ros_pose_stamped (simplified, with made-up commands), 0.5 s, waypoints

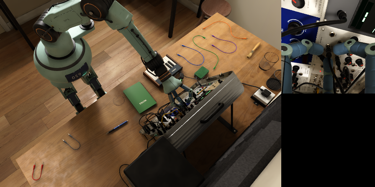R 666 250 207, 89 -1 -46, 44 -25 86, 19, tips 0 -17 133, 16 9 132, -15 9 133. Base. Camera 880 -187 1099, -39 31 -87, 66 75 -3
pose: {position: {x: 0.6659, y: 0.2497, z: 0.2066}, orientation: {x: 0.677, y: 0.521, z: 0.408, w: 0.323}}
gripper: {position: 0.0195}
thumb: {thumb_x: 0.0000, thumb_y: -0.0174, thumb_z: 0.1328}
index: {index_x: 0.0159, index_y: 0.0087, index_z: 0.1322}
middle: {middle_x: -0.0154, middle_y: 0.0087, middle_z: 0.1326}
base: {forward: 0.0000, left: 0.0000, turn_left: 0.000}

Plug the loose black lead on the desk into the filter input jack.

pose: {position: {x: 0.6662, y: 0.2504, z: 0.2063}, orientation: {x: 0.686, y: 0.527, z: 0.397, w: 0.306}}
gripper: {position: 0.0198}
thumb: {thumb_x: 0.0000, thumb_y: -0.0175, thumb_z: 0.1326}
index: {index_x: 0.0159, index_y: 0.0086, index_z: 0.1323}
middle: {middle_x: -0.0153, middle_y: 0.0088, middle_z: 0.1327}
base: {forward: 0.0000, left: 0.0001, turn_left: 0.000}
